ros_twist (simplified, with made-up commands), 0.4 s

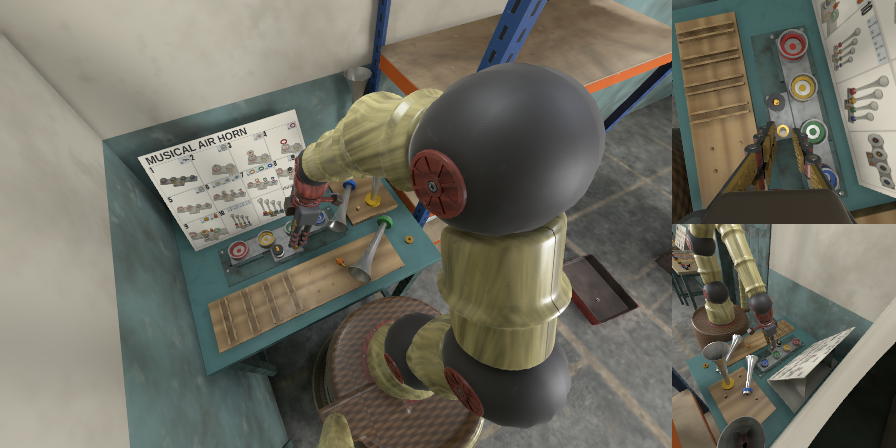R 424 126 77, 3 27 -96, 99 -11 0, 26. Camera 36 166 774, 47 -20 -86, -39 -92 0

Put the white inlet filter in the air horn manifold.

twist: {linear: {x: 0.002, y: 0.003, z: -0.031}, angular: {x: 0.03, y: -0.01, z: 0.45}}
gripper: {position: 0.026}
